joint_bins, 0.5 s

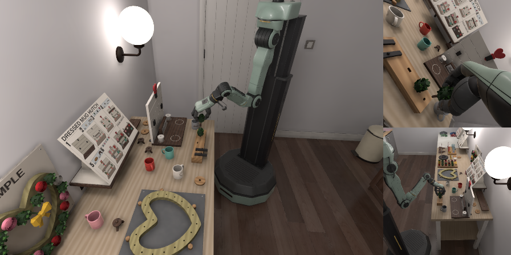R joints 7 -1 127 -32 -97 13, 473 -158 159, -18 -25 -95, 78 -62 1, 32, tips 19 29 149, 31 80 150, 8 80 150, -13 50 69. Torso joints 687. Base. Camera 1325 604 896, -58 -58 -58, -71 71 -1

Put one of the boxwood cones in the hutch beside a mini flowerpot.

161 159 135 186 125 42 37 129 131 127 128 127 127 128 126 127 128 129 127 128 128 128 128
